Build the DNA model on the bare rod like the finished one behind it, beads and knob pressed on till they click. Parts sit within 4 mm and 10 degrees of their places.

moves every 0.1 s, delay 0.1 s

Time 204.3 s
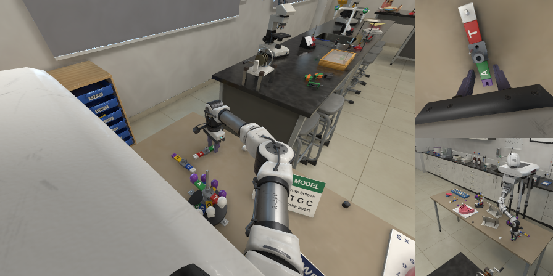C543 R510663404500600500444500583041e543591322 E544543

R500500500500500500460
hold
hold
hold
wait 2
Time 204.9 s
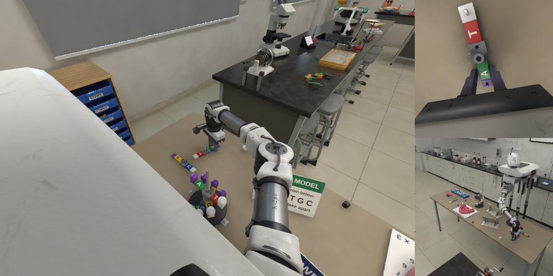C543 R510663404500600500444500583023e543591322 E544543

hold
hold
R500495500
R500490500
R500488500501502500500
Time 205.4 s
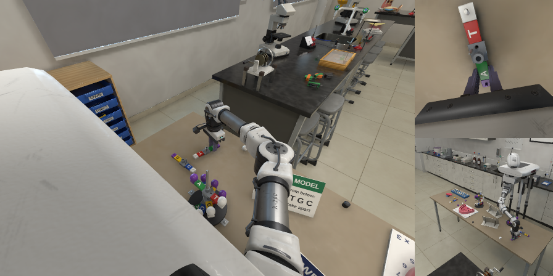C543 R510662404500600500444500583021e543591322 E544543

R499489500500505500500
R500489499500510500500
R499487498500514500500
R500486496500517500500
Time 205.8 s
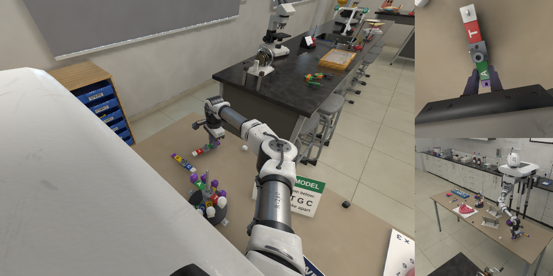C543 R510658404500600500453500588022e544588322 E544543

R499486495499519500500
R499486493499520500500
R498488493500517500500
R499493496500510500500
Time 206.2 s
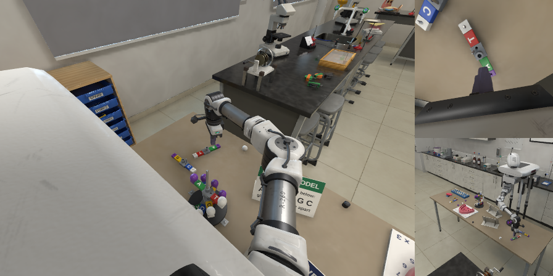C543 R510652401500600500478500598000e547585321 E544543

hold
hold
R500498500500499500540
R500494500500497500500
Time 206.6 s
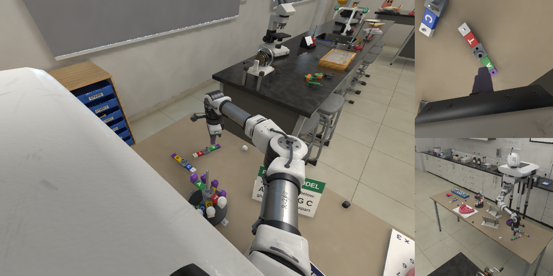C543 R510651401500600500483500599000e548584321 E544543

R501489501500494500500
R503487503500492500500
R508491507500490500500
R511498510500488501500
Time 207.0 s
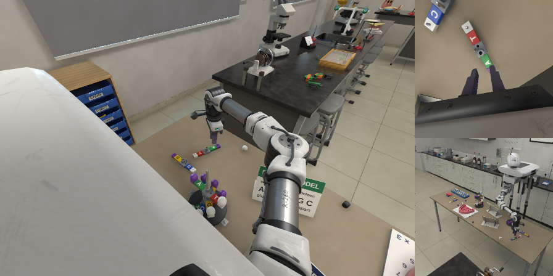C543 R510646402500600500475500597034e548583321 E544543

R508508507500488501500
R502515502500490500500
R498514499500493500500
R498509499500496500500
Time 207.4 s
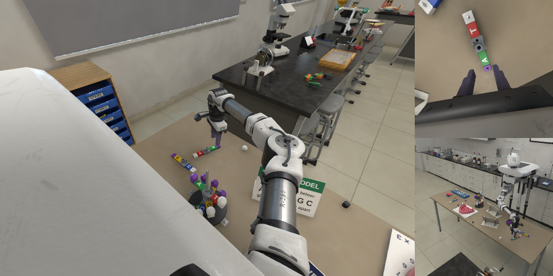C543 R513650404500600500460500592040e546584321 E544543

R499505500
hold
R500500500
hold
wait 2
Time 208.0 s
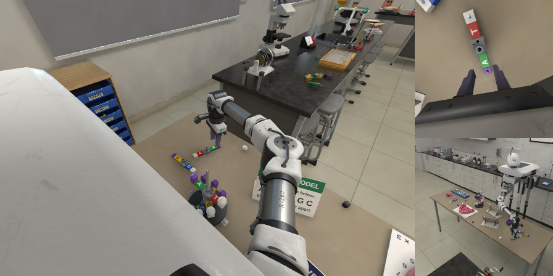C543 R513652404500600500458500591040e546585321 E544543

R498505500500499500500
R497510500501497500500
R496519500501495500500
R497524500500495500500
R498523500500496500500
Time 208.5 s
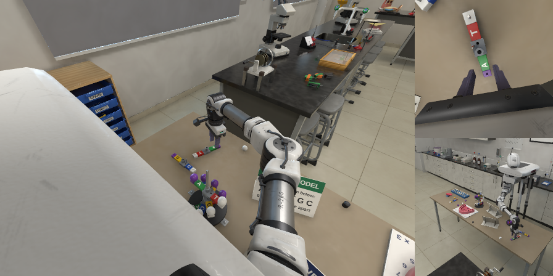C543 R512655404500600500454499589040e546587321 E544543

R500516500
R500507500
R500503500
hold
